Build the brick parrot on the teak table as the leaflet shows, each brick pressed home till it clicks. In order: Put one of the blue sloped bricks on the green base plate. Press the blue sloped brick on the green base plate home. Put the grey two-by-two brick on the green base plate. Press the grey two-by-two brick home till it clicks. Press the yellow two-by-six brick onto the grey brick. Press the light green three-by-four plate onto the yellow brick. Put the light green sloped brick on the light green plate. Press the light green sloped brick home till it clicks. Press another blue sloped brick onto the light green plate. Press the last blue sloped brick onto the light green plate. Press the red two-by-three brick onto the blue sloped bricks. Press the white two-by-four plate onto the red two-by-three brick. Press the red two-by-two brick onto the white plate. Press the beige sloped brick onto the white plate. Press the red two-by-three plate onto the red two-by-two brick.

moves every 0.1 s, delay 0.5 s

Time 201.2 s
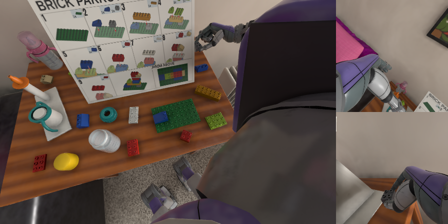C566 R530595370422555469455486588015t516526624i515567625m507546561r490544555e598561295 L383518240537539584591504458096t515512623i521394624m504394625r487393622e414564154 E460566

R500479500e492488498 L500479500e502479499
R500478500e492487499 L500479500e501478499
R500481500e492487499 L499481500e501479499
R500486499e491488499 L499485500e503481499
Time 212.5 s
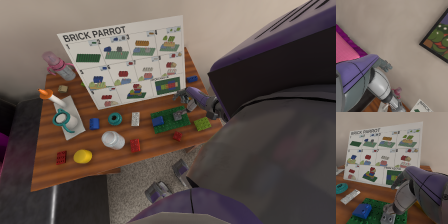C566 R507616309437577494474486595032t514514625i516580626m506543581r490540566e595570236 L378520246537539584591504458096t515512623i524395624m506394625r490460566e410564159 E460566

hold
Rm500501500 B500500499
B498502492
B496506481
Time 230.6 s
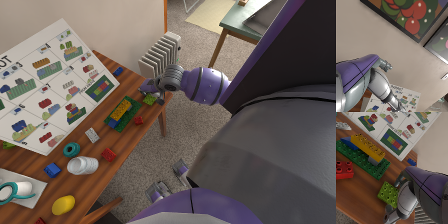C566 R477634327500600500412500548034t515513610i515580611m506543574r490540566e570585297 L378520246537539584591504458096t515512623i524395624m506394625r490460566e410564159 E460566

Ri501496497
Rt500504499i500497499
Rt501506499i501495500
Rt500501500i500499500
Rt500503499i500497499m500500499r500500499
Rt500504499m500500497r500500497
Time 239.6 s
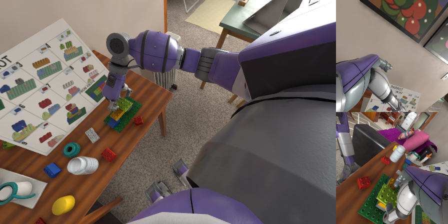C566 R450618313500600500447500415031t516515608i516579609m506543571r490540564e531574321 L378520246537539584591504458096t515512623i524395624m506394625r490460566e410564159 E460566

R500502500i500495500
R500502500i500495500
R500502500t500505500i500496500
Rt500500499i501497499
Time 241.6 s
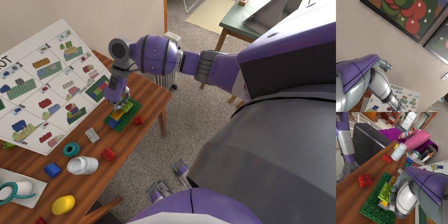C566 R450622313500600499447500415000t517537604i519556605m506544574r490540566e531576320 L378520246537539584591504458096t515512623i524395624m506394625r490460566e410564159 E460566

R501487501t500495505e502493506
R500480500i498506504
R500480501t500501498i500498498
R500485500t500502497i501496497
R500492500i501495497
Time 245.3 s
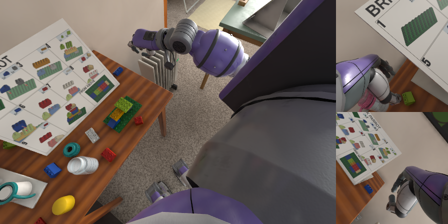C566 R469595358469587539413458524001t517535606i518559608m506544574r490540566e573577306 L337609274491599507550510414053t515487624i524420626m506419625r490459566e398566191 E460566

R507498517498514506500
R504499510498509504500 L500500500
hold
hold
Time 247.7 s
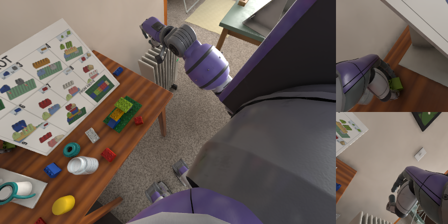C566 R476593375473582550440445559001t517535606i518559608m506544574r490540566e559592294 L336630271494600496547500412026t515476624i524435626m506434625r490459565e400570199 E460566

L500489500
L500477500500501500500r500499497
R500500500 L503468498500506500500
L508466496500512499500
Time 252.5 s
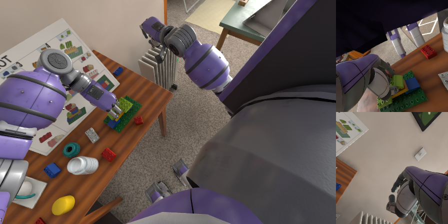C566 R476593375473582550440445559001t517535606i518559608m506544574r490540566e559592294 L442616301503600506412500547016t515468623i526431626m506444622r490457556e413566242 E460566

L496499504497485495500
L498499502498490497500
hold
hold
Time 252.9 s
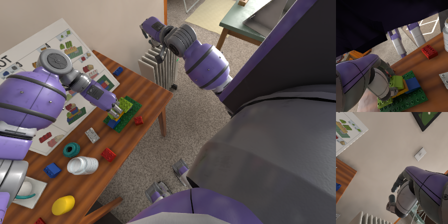C566 R476593375473582550440445559001t517535606i518559608m506544574r490540566e559592294 L442615302504600505410501544018t514469623i524430626m506443623r490457556e413566242 E460566

Lt503477491
L500501500
L500503500500498501500
L500504499499496501500
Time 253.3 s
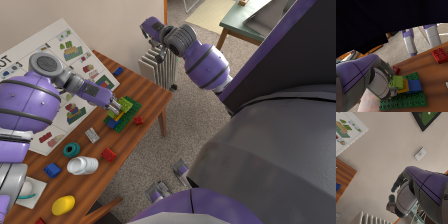C566 R476593375473582550440445559001t517535606i518559608m506544574r490540566e559592294 L441615303510600502403509524018t514469623i524431626m506443623r490457556e413568240 E460566

L500505498499497501500
L500504499
L501503499i496530488m501496502
hold
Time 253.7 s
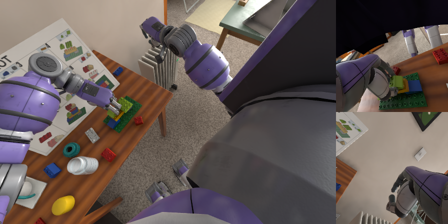C566 R476593375473582550440445559001t517535606i518559608m506544574r490540566e559592294 L441615303510600502403509524018t515470623i524430626m506443623r490457556e413568239 E460566

L501501501
hold
L500501501t504474490i495531487
L499501501t505470488i495533486m501499501
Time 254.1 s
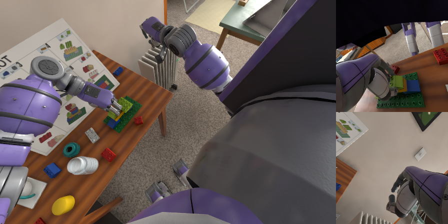C566 R476593375473582550440445559001t517535606i518559608m506544574r490540566e559592294 L441617302508600501402508520018t515470623i524430626m506443623r490457556e413569238 E460566

Lt507467485i492534485m500504499
L499501500t513467485i487529486m499513492
L500504499i491532486
L500507499t514466484i492533485
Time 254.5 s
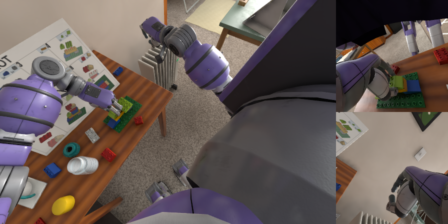C566 R476593375473582550440445559001t517535606i518559608m506544574r490540566e559592294 L442617303508600501402508520018t514470623i525431626m506442623r490457556e413569239 E460566

L500511499
L500515499t513465483m500509494
L500516499t509464483i493525491m500511494
hold
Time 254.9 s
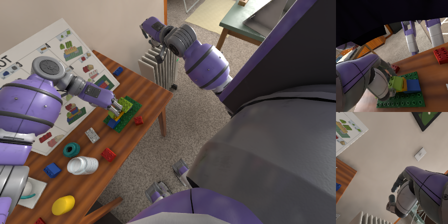C566 R476593375473582550440445559001t517535606i518559608m506544574r490540566e559592294 L441617303508600501402508521017t510469622i527433626m506441624r490457556e413569239 E460566

L500514498
L500512498
L500506498
L500501498
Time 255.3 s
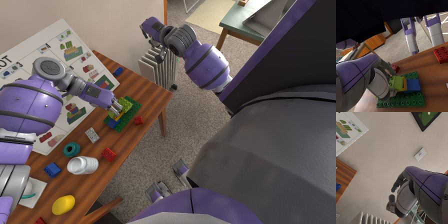C566 R476593375473582550440445559001t517535606i518559608m506544574r490540566e559592294 L441618303509600502403508521016t511469622i528434626m506443622r490457556e413569240 E460566

L500500498
hold
hold
hold
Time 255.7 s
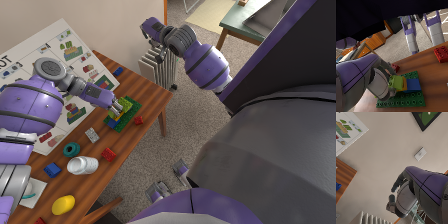C566 R476593375473583550440445559001t517535606i518559608m506544574r490540566e559592294 L441618303509600502402508520015t510469622i528433626m506443622r490457556e413569239 E460566

L500499500
L500497500
L500496500t508468486i492525491m499510494
L500497500t507476491i493521493m499507496
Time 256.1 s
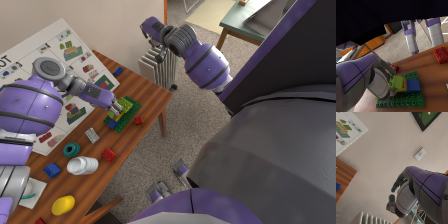C566 R476593375473582550440445559001t517535606i518559608m506544574r490540566e559592294 L441618303508600501402508520015t510468622i528433626m507442623r490457556e413569239 E460566

Lt507477491m499506496
Lm500506497
Lt506476491m500505497
hold
L500500500500499500500
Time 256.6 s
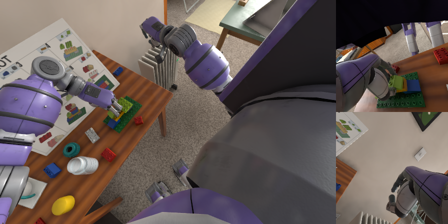C566 R476593375473582550440445559001t517535606i518559608m506544574r490540566e559592294 L441617302508600501402508520016t510468622i528432626m506442623r490457556e413569239 E460566

L502499500497495500500
L503499499495491500500t505476491i495521493
L503499499496493500500
hold
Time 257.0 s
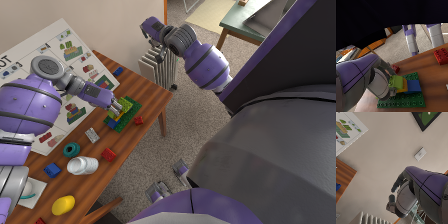C566 R476593375473582550440445559001t517535606i518559608m506544574r490540566e559592294 L441616303508600501402508520017t511469622i527431626m506443622r490457556e413569239 E460566

hold
hold
L499503500500499500500t504477491
L499506500
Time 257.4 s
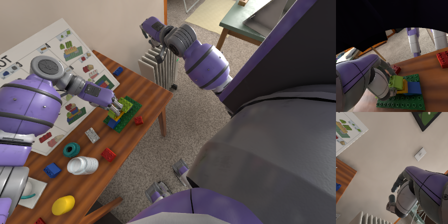C566 R476593375473582550440445559001t517535606i518559608m506544574r490540566e559592294 L442616302508600498401508513017t511469623i527432626m506443622r490457556e413569238 E460566

L499506499500499500500
L500504499
L500503499
L501502500
Lt505473489i495523492m500508496
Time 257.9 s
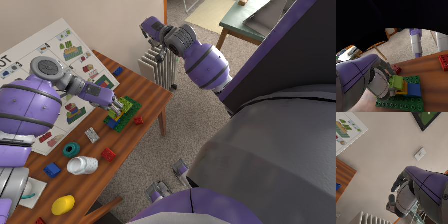C566 R476593375473582550440445559001t517535606i518559608m506544574r490540566e559592294 L442617302508600497401508510016t510469622i527432626m506442622r490457556e413570238 E460566

L501502501t506469486i494525491m500509495
L500502501t507466484i494527490m500511494
L499503501
Lm500512494
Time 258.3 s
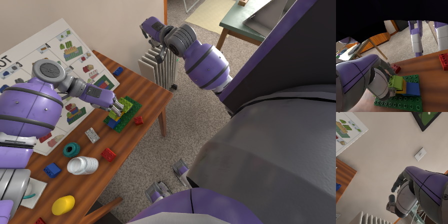C566 R476593375473582550440445559001t517535606i518559608m506544574r490540566e559592294 L442618302508600497401508509016t510468622i527432626m505442622r490457556e413570237 E460566

L498502500i491525491
L498502499
L499503498
L500506499t509469485i493528489m499513493
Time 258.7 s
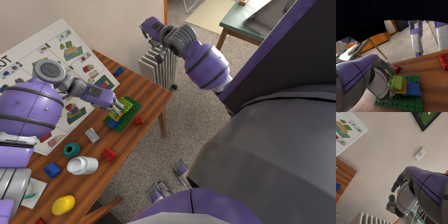C566 R476593375473582550440445559001t517535606i518559608m506544574r490540566e559592294 L442618302508600497401509509014t508467621i529433626m506441622r490457556e413570238 E460566

L501508500t510468486i494531489m499513495
L501511500t510467485i494532488
L500514501t511465484i494533488m500513495
L500515501t512463482i494531488m500512494
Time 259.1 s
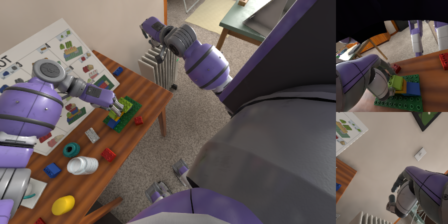C566 R476593375473582550440445559001t517535606i518559608m506544574r490540566e559592294 L442618302508600497401509509015t508467622i527431627m506442622r490457556e413570237 E460566

L499515501
hold
L500513499
L500506498
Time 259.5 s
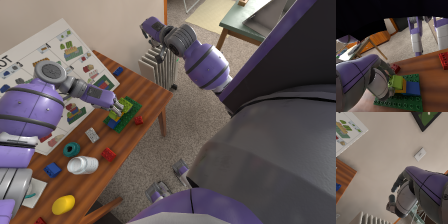C566 R476593375473582550440445559001t517535606i518559608m506544574r490540566e559592294 L442619302509600497401509510013t507467622i525432627m505445621r490457556e413571238 E460566

L500500498
L500499498
hold
Lt510468485i489527490m500506497
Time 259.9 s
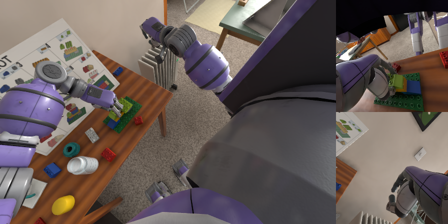C566 R476593375473582550440445559001t517535606i518559608m506544574r490540566e559592294 L442620303509600498401509509009t509466622i531433627m505450618r490457556e414571238 E460566

Lt510474490i489524492m500503499
Lt507481493i491519494m500502499
Lt502493499i497507499m500501500
L500500500t499500500i502501500m500499500
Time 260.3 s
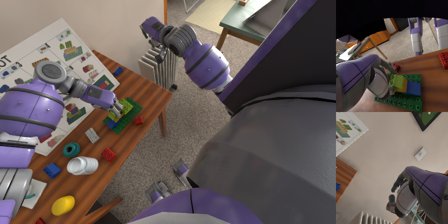C566 R476593375473582550440445559001t517535606i518559608m506544574r490540566e559592294 L442619302508600497401508509009t509465622i532433627m505449620r490457556e414571237 E460566

Lt499500499i502500499
L500500500t500501499i501499499m500498500
L500499500t500502499i500499499m500497500
L500498500t501505500i499496499m500492501r500501502
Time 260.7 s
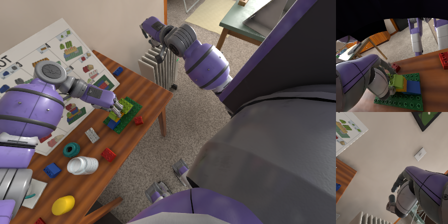C566 R476593375473582550440445559001t517535606i518559608m506544574r490540566e559592294 L442619302508600497401508509011t509466622i529431627m505449620r490457556e414571237 E460566

L500496500t504511502i495493499m500484504r500501505
L500494500t505512502m501482504r500501505
L500491500i496497500m501486504r500501505e495495499
L500489500t503504501i496500500m501492502r500501505e495494499
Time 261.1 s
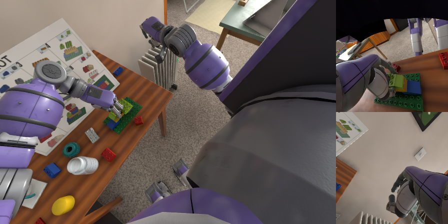C566 R476593375473582550440445559001t517535606i518559608m506544574r490540566e559592294 L442619302508600497401508509014t508468622i532430627m505448620r490457556e414571237 E460566

L499487500i497501500r500501504
L501488499r500501503
L505493496500500498500m500499500r500501502
L510497492501500496500
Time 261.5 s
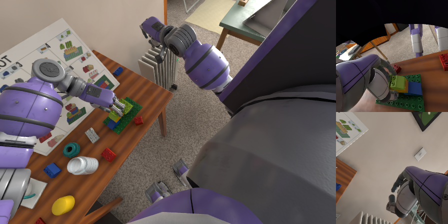C566 R476593375473582550440445559001t517535606i518559608m506544574r490540566e559592294 L442617302508600497401508509037t513479624i528423626m505431624r490458560e413570237 E460566

L513499490501500495500
L512500490501500496500
L507503494500500497500
L502505498
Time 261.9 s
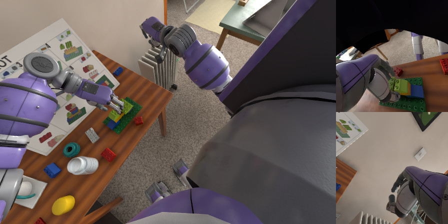C566 R476593375473582550440445559001t517535606i518559608m506544574r490540566e559592294 L442612302508600497401509509042t514482624i524424626m506425625r490459565e411568237 E460566

L501508500
L500509500
L500511500
L501513500t500501500
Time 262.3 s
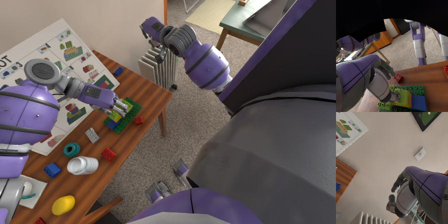C566 R476593375473582550440445559001t517535606i518559608m506544574r490540566e559592294 L448612298514599499401514510042t515482624i524424626m506425625r490460566e411571233 E460566

hold
L502511499t499502501
L502506499
L502499499t498503502
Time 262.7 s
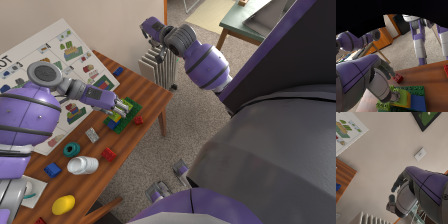C566 R476593375473582550440445559001t517535606i518559608m506544574r490540566e559592294 L447613298514599499401514509041t516481624i524424626m506425625r490460566e412572233 E460566

L501492500
L500485500
L500482500t500499500
L500485499t501499499
